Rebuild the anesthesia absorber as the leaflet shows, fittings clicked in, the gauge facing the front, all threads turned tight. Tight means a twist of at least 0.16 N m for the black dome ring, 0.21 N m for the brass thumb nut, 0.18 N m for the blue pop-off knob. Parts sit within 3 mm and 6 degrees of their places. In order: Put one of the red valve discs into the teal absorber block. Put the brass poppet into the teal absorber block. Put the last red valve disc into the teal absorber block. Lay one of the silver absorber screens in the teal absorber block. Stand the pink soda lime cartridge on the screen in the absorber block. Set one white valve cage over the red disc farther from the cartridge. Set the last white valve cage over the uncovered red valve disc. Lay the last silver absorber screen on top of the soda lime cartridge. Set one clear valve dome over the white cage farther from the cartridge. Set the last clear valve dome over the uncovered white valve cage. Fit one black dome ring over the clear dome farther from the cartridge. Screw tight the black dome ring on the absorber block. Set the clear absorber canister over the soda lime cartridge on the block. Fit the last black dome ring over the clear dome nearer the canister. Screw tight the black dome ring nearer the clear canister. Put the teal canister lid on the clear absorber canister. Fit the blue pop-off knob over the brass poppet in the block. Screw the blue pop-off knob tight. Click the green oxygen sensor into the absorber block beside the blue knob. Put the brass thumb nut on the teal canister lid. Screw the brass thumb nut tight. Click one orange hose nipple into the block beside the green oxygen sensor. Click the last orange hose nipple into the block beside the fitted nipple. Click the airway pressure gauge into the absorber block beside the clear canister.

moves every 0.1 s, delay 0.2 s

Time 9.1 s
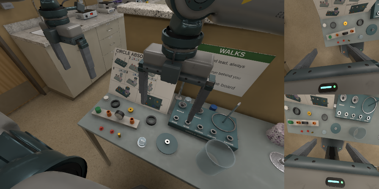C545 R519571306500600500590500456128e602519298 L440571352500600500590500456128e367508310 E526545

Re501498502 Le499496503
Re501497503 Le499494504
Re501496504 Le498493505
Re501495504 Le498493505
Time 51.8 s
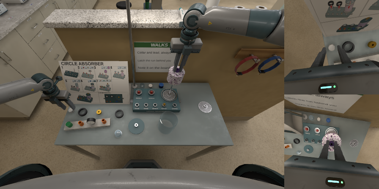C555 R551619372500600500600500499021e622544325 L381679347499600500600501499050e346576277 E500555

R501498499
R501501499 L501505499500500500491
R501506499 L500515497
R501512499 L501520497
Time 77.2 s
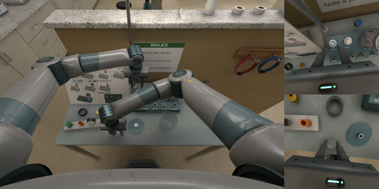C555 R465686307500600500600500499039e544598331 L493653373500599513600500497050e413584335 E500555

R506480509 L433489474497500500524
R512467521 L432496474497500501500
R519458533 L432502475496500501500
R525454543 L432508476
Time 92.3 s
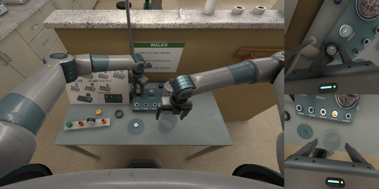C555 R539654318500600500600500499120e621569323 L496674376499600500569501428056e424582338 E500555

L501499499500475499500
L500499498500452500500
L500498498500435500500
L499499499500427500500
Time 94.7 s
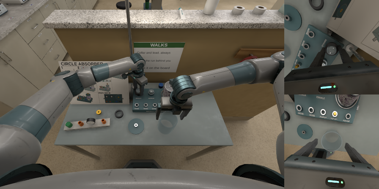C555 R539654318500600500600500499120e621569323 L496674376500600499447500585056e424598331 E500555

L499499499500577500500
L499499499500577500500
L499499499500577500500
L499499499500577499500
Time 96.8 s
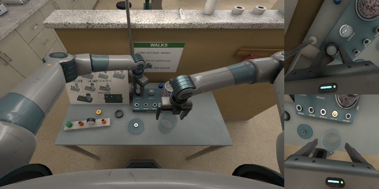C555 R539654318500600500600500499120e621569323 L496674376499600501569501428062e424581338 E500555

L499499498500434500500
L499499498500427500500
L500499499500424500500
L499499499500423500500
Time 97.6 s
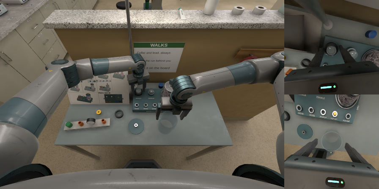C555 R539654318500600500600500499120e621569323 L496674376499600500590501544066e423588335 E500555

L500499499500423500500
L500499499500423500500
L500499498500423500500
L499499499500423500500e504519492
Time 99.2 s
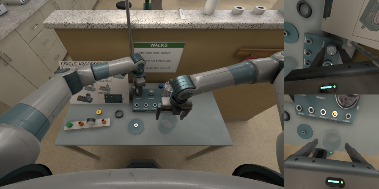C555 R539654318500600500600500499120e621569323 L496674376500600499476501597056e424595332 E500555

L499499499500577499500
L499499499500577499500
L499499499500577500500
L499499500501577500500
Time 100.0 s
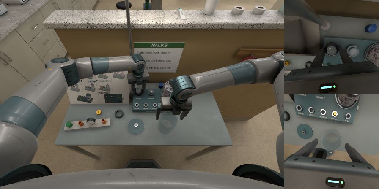C555 R539654318500600500600500499120e621569323 L496674376499600500599501510056e424586337 E500555

L499499500500554499500
hold
L500499500500512499500
hold
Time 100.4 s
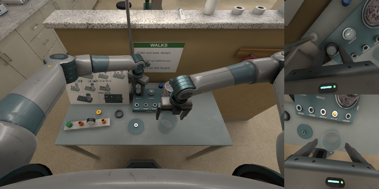C555 R539654318500600500600500499120e621569323 L496674376499600500577501436056e424582338 E500555

hold
hold
L500499500500499499510
L501499500500495499500
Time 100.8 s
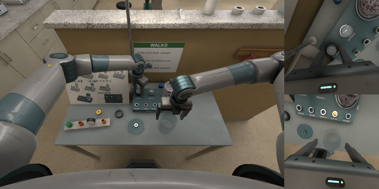C555 R539654318500600500600500499120e621569323 L496674376499600500569501428056e424582338 E500555

L501499499500475499500
L500499498500452500500
L499499498500434500500
L499499499500426500500
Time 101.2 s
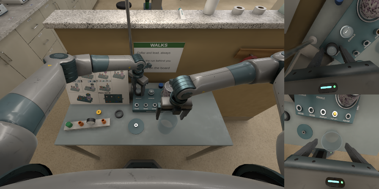C555 R539654318500600500600500499120e621569323 L496674376500600500574501433066e424582338 E500555

L499499499500424500500e501516495
L500499499500423500500
L499499499500423500500
L499499498500423500500
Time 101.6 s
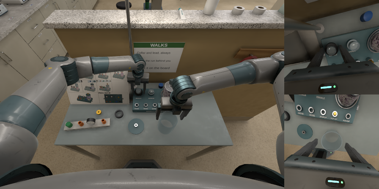C555 R539654318500600500600500499120e621569323 L496674376499600500600501503066e424586337 E500555

L499499499500423500500
L500499498500423500500
L500500499500423500500
L500499499500423500500
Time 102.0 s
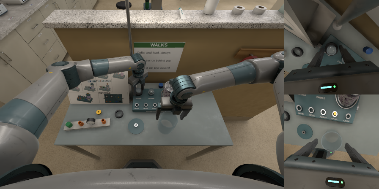C555 R539654318500600500600500499120e621569323 L496674376500600500563501577066e423590335 E500555

L500499499500423500500
L499499499500423501500e504519491
L499499498500423501500
L499499499500427501487
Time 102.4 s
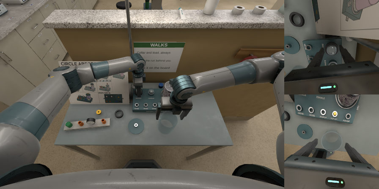C555 R539654318500600500600500499120e621569323 L496674376500600499483501599066e423595333 E500555

L499500499500448500500
L498500499500475500500
L499500498501513500500
L499500498500544500500
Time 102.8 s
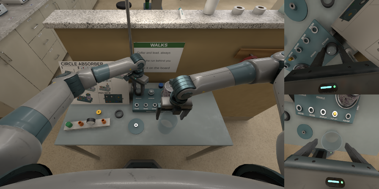C555 R539654318500600500600500499120e621569323 L496674376500600499418501557056e424600330 E500555

L499500498500564500497
L499500498500573500500
L498500498500576500500
L498500499500577500500
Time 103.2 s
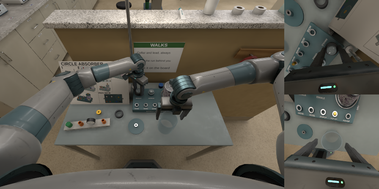C555 R539654318500600500600500499120e621569323 L496674376500600499438501579056e424598331 E500555

L498500499500577500500
L498500499500577500500
L498500499500577500500
L498500499500577500500
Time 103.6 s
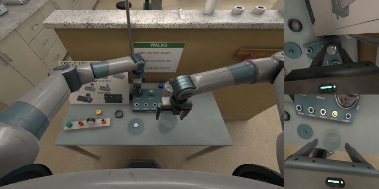C555 R539654318500600500600500499120e621569323 L496674376500600499518501598056e423593334 E500555

L499500500500577500500
L499500500500577500500
L499500500500577499500
L499499500500577499500
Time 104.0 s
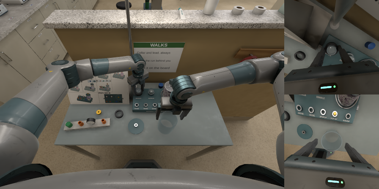C555 R539654318500600500600500499120e621569323 L496674376499600500586501551056e423588336 E500555

L499499500500577499500
L499499500501574499500
L499499500501554499500
hold
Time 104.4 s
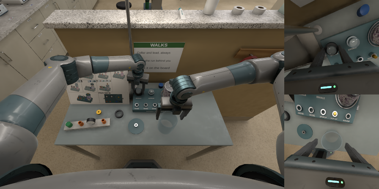C555 R539654318500600500600500499120e621569323 L496674376499600500595501468056e424584337 E500555

L500499500500512500500
hold
hold
hold
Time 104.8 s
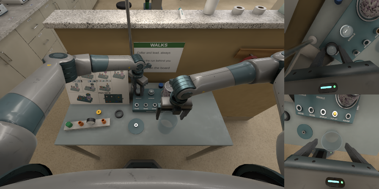C555 R539654318500600500600500499120e621569323 L496674376500600500570500429056e423582338 E500555

hold
R499509499 L500499500500499500510
R499517499500500500489 L501499500500495500500
R500524499 L501499500500475500500
R500524499 L501499499500453500500e501511496
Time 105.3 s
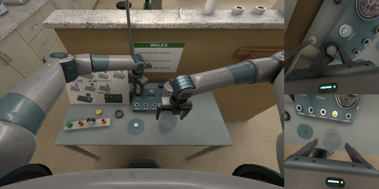C555 R539655318500600500600500499120e621569323 L496674376499600500569501428056e424582338 E500555

R500519499 L500499498501436500500
R499512499 L499499498501428500500
L499499498500425500500
R499502498500500500488 L499499499500423500500
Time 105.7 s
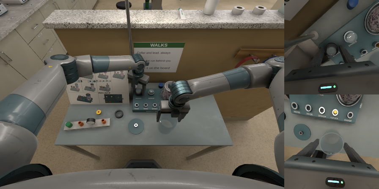C555 R539663318500600499600500499109e621575322 L496674376499600500592501461066e424584337 E500555

L499499499500421500500
L499500499500421500500
L499499499500420500500
L500499499500421500500
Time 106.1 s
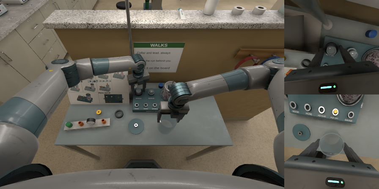C555 R539664318500600500600500499099e621576322 L496675376499600500590501543066e424588336 E500555

L500499498500421500500
L500499499500421500500
L500500498500420500500e503520492
L499499499500420501500
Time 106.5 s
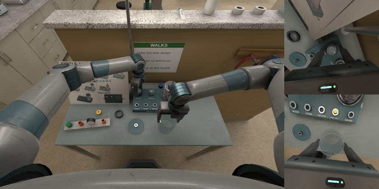C555 R539664318500600500600500499099e621576322 L496674376500600499524501597066e424592334 E500555

L499499498500420501500
L499499499500422501487
L499499499500441500500
L499499499500467500500
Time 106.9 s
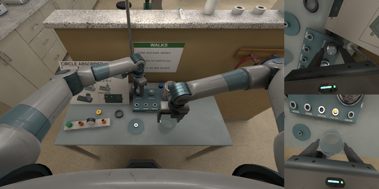C555 R539664318500600500600500499099e621575322 L496674376500600499440501580066e424598331 E500555

L499499499501504500500
L499499499500537500500
L499499499500559500500
L499499499500569500500
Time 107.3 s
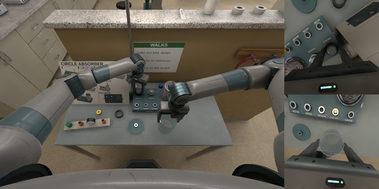C555 R539664318500600500600500499099e621576322 L496674376500600499410501544056e424601330 E500555

L499499499500572500500
L499499499500573500500
L499499499500573499500
L499499499500573499500
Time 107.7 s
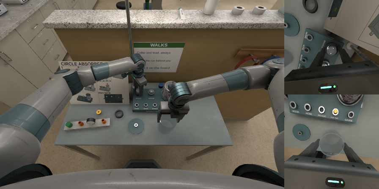C555 R539664318500600500600500499099e621576322 L496674376500600499459501591056e424596332 E500555

L499499499500573499500
L499499499500574500500
L499499499500574500500
L499499499501573500500
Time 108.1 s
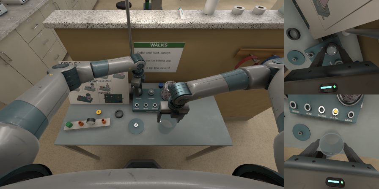C555 R539664318500600500600500499099e621576322 L496674376500600499538501592056e423591334 E500555

L499499499501565500500
L499499499501556500500
L499499499500548500500
L499499499500543500500
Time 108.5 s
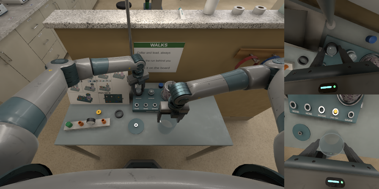C555 R539664318500600500600500499099e621576322 L496675376500600500593500537056e423587336 E500555

L499499499500533500500
hold
hold
hold
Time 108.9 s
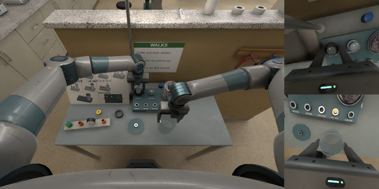C555 R539664318500600500600500499099e621576322 L496675376500600500600500490057e423584337 E500555

hold
hold
R501487503 L499499499500502500510
R503474508 L499499499500503500500
R505457516e508466502
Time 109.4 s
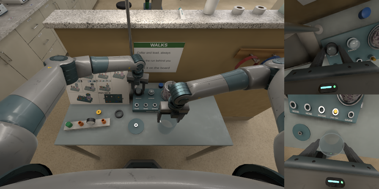C555 R539664318500600500600500499099e621576322 L496675376500600500599500484056e423584337 E500555

R507446521e510458502 L500497499500503500500e503503499
R509440525e510453500 L500486498
R509438528 L500474497
R509438529 L499462494500498500500
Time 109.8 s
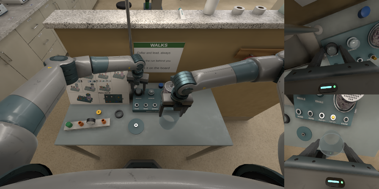C555 R541651323500600500600500499099e623567322 L496674376500600500598500481066e423584337 E500555

R509438531 L498455487500495500500
R510440533 L496449476500490500500
R509442537 L494448464500484500500
R509446541 L490456452500474500500
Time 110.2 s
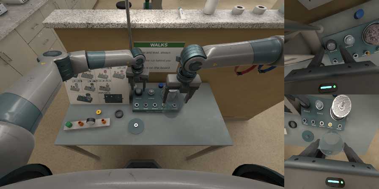C555 R544631333499600499600501499099e627553321 L495662374500600500599500483066e421580338 E500555

R508450546e495470501 L485469443499466501500
R508456552e492477504 L481484436499458500500
R507463556e486480508 L477497434499452500508
R506473557 L470513439499448500500
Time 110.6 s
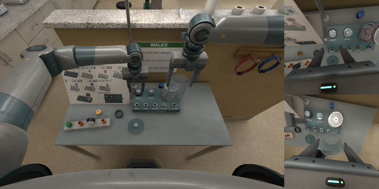C555 R547614347499600499600501499099e628543320 L492649359500600501599500512066e412574337 E500555

R504483555 L465527448499447500500
R503499544 L459540463499450500500
R501515531 L457548477499454500500
R500531518 L456553491499460500500
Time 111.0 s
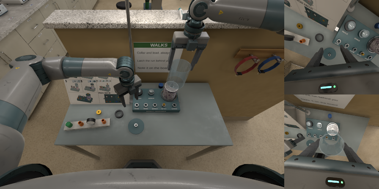C555 R550606365499600499600501499099e624538322 L483654341500600501577500563074e401580332 E500555

R499540509 L458554500499465500500
R500543504 L462550505500472500500
R499539501 L468543506500477500500
R500527499 L478528504
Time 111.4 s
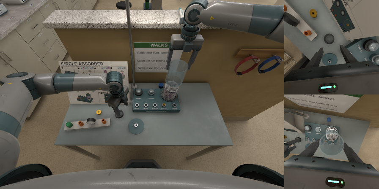C555 R550616372499600499600500499099e621542325 L470671338500600499542501591074e389591321 E500555

R500514498501500500500 L489514502500492500500
R500504498
hold
hold
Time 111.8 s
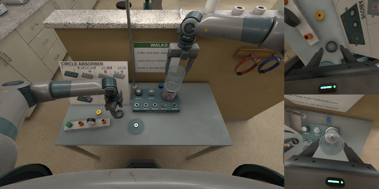C555 R550625372500600500600500499099e621548325 L463680340500600499527501596074e384596315 E500555

hold
hold
hold
L501499499
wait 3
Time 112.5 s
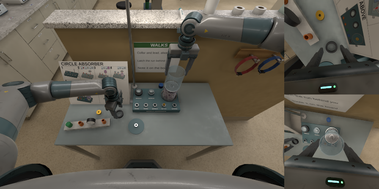C555 R550625372500600500600500499099e621548325 L463680340500600499526501596074e384596315 E500555

R500504499 L500506498
R500509500 L500512498501500500492
R500517500 L500517498
R500522499 L500517498
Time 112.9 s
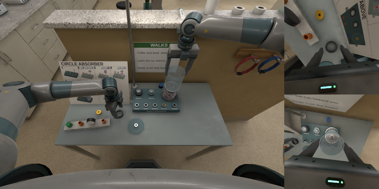C555 R550626372500600500600500499099e621548325 L463681340500600499526501596073e384596315 E500555

R500533499e495516503 L500514499
R501543499e494522503 L500509499
R501551499e493527503
R501552499e492528503 L500501499500500500487
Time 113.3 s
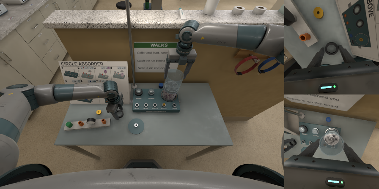C555 R550634372500600500600500499099e620552326 L463686340500600500526500596066e385599314 E500555

R500545498
R500533498
R499519498
hold
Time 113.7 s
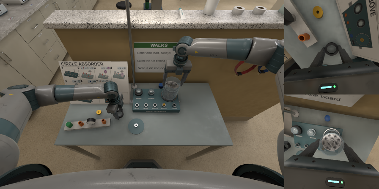C555 R550651372500600500600500499099e619560326 L463687340500600500526500596056e385600313 E500555

hold
R500499499500500500497
L500500499
hold
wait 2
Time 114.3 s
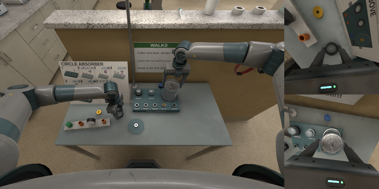C555 R550654372500600500600500499099e618563326 L463687340500600500526500596056e385600314 E500555

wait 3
R501499499
hold
hold
R500499499500501500513 L501485502500491500500
L503469507500480500500
R500499499500502500500 L507452514500464500500
R500497498 L510443519500452500500
R500487498 L516442523499444501500
